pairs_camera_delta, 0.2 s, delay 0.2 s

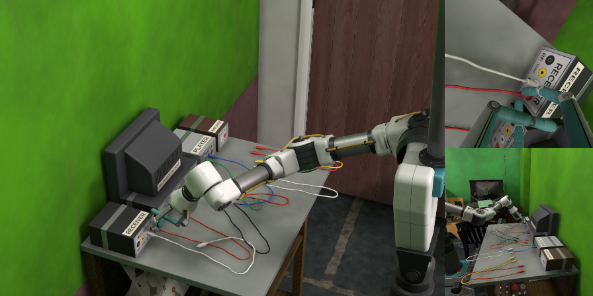R -191 249 2139, -48 57 67, -76 -65 0, 40, tips 0 53 154, 11 6 200, -12 6 200. Base. Camera 1454, -1 -83 -56

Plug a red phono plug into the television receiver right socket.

position x=+44 y=-50 z=+35 rotation rx=+1.7 ry=+4.8 rz=+5.8 grip=-1 index index_x=+0 index_y=+0 index_z=+0 middle middle_x=+0 middle_y=+0 middle_z=+0 | base forward=+0 left=+0 turn_left=+0.0
